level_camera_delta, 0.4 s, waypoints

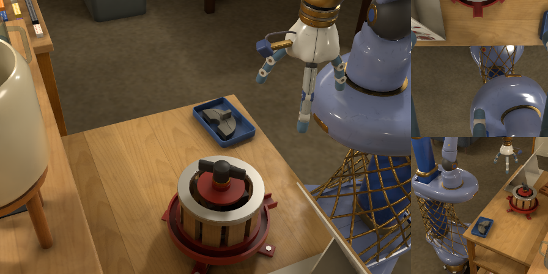R 184 512 675, 0 100 1, 12 -1 99, 142, tips 0 -83 147, 71 41 147, -72 41 147. Base. Camera 843, 2 68 74, 100 -3 0

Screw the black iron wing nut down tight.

done
